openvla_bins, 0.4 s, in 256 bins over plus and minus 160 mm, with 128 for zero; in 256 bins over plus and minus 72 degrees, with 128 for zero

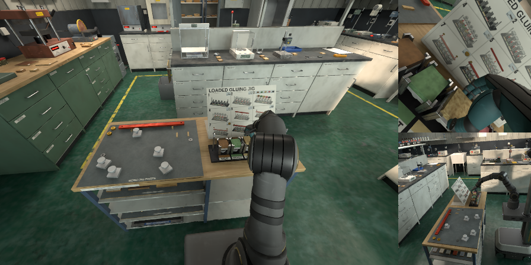R 263 35 777, 5 79 61, -11 -61 79, 45, tips 13 10 104, 18 68 105, 3 68 106. Base. Camera 632, 0 -75 -67

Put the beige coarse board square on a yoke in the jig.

128 135 134 128 128 128 96 128 128 128 128 128 128 128 128 128 128 128 128
